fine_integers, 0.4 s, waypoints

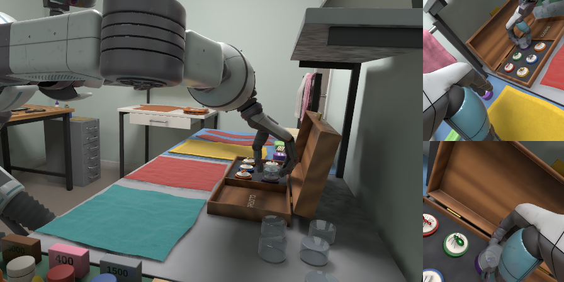R 804 -3 840, 0 0 -100, 99 -17 0, 42, tips 21 25 153, 30 87 154, 6 87 154. L 678 376 967, 0 0 -100, -77 64 0, 119, tips 22 14 152, 30 -130 154, 6 -130 154. Camera 648 -844 1096, -3 98 -22, 100 5 6
80357,-323,84039,23976,20278,25,4212,2128,2469,15327,2995,8698,15429,598,8745,15417,67828,37566,96665,-13289,28426,14,11900,2156,1353,15195,2991,-12966,15357,581,-13018,15446

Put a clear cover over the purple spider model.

80425,-417,83711,23976,20277,26,2766,2217,3403,15204,2950,8081,15302,631,8489,15345,67840,37555,96657,-13288,28427,16,11900,2156,1352,15195,2991,-12966,15357,581,-13018,15446
